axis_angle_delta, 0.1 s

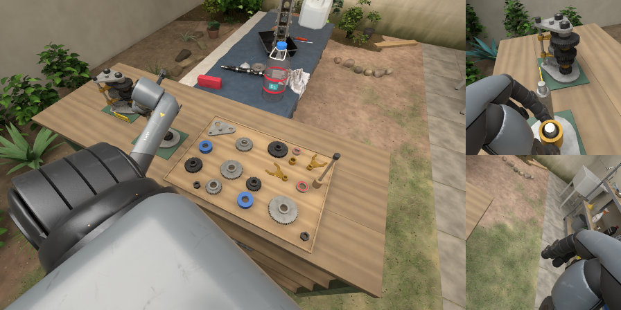R 486 -382 331, 0 0 -100, 100 0 0, 96, tips 17 -13 122, 29 106 123, 6 107 125, -18 107 121. L 338 677 190, 43 13 -89, 44 -90 8, 12, tips 17 -27 123, 25 -65 125, 6 -45 63, -14 -43 56. Base. Head 43 54. Camera 103 47 721, 43 40 -81, 68 -73 0

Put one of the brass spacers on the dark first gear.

right position: 0.1 0.2 0.0; rotation: -0.89 0.43 -0.12 0.1; thumb: 0.0 0.0 0.0
left position: 0.0 0.1 -4.4; rotation: -0.40 0.72 0.57 0.1; gripper: 0.0; thumb: 0.3 -1.9 -0.6; index: -0.1 1.8 -0.6; middle: 0.0 0.0 0.0; ring: 0.0 0.0 0.0
base: 0.0 0.0 0.0
